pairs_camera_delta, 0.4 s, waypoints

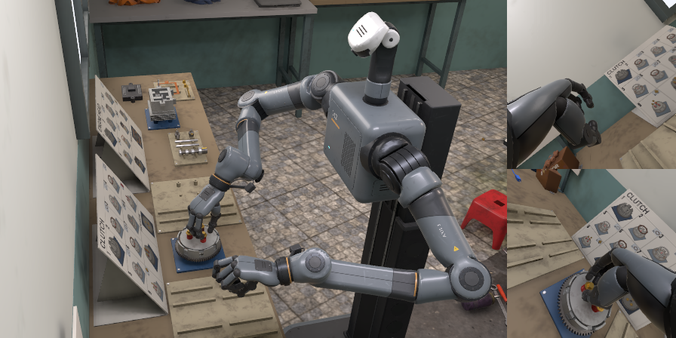R -140 181 1632, -6 85 53, -75 31 -58, 20, tips 17 29 124, 25 65 125, 6 66 125, -13 41 62. L -70 275 1309, -68 63 37, 73 54 42, 13, tips 17 -26 108, 26 -67 110, 6 -44 75, -13 -40 67. Base. Camera 1154, 4 -83 -55

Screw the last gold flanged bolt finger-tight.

R: position x=-2 y=-2 z=+1 rotation rx=+0.7 ry=-35.7 rz=-23.9 grip=+1 thumb thumb_x=+0 thumb_y=+0 thumb_z=+0 index index_x=+0 index_y=+0 index_z=+0 middle middle_x=+0 middle_y=+1 middle_z=+0 ring ring_x=+0 ring_y=-1 ring_z=+4 | L: position x=+0 y=+1 z=-1 rotation rx=+0.0 ry=+0.0 rz=-0.1 thumb thumb_x=+0 thumb_y=+0 thumb_z=+0 index index_x=+0 index_y=+0 index_z=+0 middle middle_x=+0 middle_y=+0 middle_z=+0 ring ring_x=+0 ring_y=+0 ring_z=-1 | base forward=+0 left=+0 turn_left=+0.0
